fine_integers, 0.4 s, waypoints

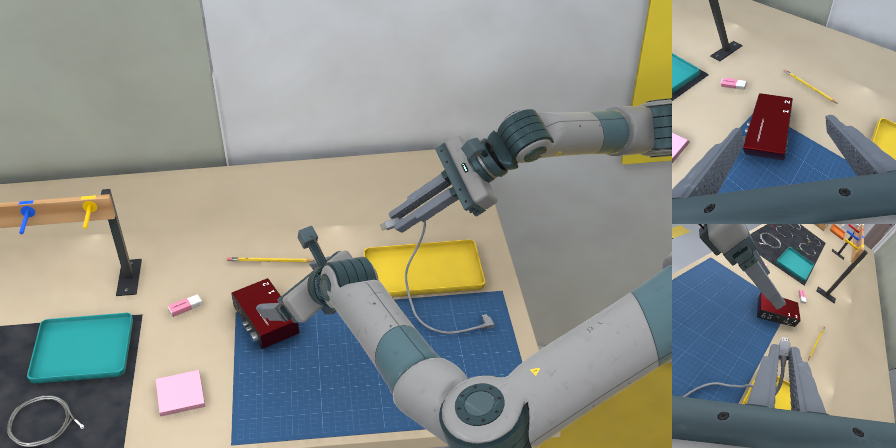R 631 360 189, 47 65 -60, 88 -34 32, 14. L 684 567 121, 76 -9 -65, 3 -98 17, 111. Camera -285 1189 1231, 61 -46 -65, -64 -77 -6
63065,35998,18929,-20398,-16488,-12606,1396,68382,56700,12094,27232,1438,12411,11116

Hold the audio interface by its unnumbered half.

63074,35993,18925,-20401,-16487,-12606,5,70163,59775,7953,26677,-2504,14392,11712
